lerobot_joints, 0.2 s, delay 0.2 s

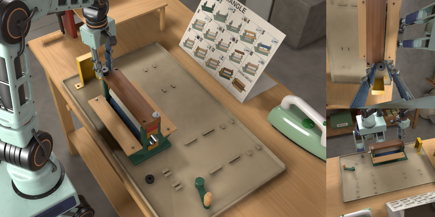R joints -35 6 -3 111 0 62 104, 371 211 227, 1 0 -100, -95 -30 -1, 35. Torso joints 369. Base. Camera -9 -695 1112, 37 55 -75, 83 -56 0
{"j1.pos": -35.0, "j2.pos": 6.1, "j3.pos": -3.3, "j4.pos": 111.4, "j5.pos": 0.1, "j6.pos": 62.1, "j7.pos": 104.3, "grip.pos": 25, "t1.pos": 369.3, "forward.pos": 0.0, "left.pos": 0.0, "turn_left.pos": 0.0}

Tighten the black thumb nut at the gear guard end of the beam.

{"j1.pos": -31.7, "j2.pos": 6.3, "j3.pos": 0.4, "j4.pos": 111.1, "j5.pos": -0.6, "j6.pos": 62.5, "j7.pos": 55.0, "grip.pos": 25, "t1.pos": 369.3, "forward.pos": -0.1, "left.pos": 0.1, "turn_left.pos": 0.0}
